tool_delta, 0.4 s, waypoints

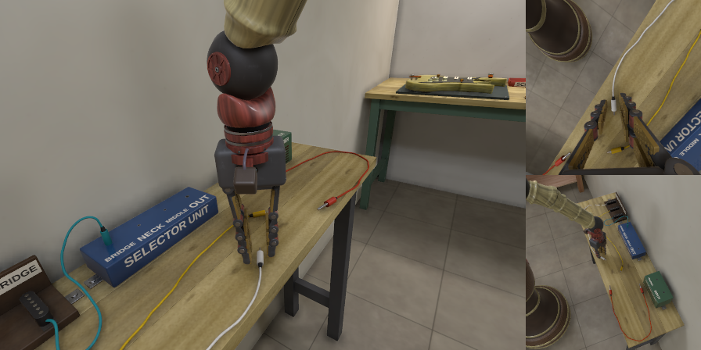R -25 311 364, 0 100 2, -100 0 -1, 25. Base. Camera 360, -3 45 89, 100 6 0

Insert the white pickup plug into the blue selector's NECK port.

R500500530
